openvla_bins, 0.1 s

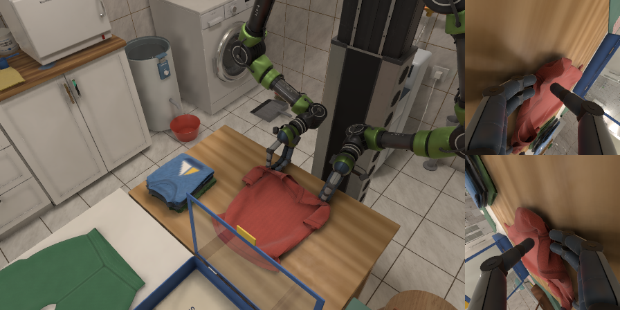R 142 36 1201, -47 88 11, 67 28 69, 23, tips 0 -21 145, 12 19 146, -12 19 146. L 297 132 1090, -47 87 11, -30 -5 -95, 22, tips 0 21 146, 12 -18 146, -12 -19 146. Base. Camera 909, -5 -71 -70

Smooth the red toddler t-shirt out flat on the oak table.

128 127 128 128 128 128 63 128 129 128 128 128 128 128 128 128 128 127 128 128 128 128 61 128 127 128 128 129 128 128 129 128 128 128 128
